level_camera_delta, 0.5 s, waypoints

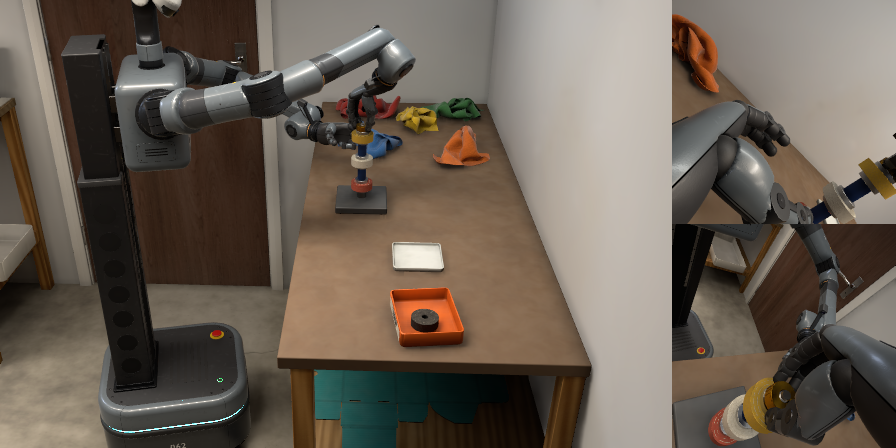R 68 701 1809, 1 100 1, -65 0 76, 25, tips 17 26 123, 25 67 125, 6 68 124, -13 40 64. L 34 808 1960, 25 0 -97, -97 0 -25, 68, tips 16 -4 123, 27 -89 125, 6 -89 124, -13 -41 66. Camera 934, 0 48 88, 100 0 0

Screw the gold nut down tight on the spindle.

R499500500500559500485t502518495i499488497m500491497r500500496 L500500500500500500499t500499500i500500500m500499500r500500500
